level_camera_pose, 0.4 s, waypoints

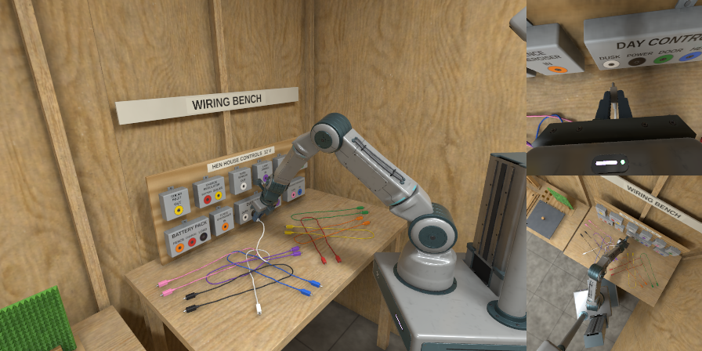R -57 570 1161, -40 82 40, 71 1 71, 12. Base. Camera 658, -2 31 95, 100 5 0
R486642540460582540571501571012 B500500500

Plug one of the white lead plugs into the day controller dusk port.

R484646543459582540571501571000
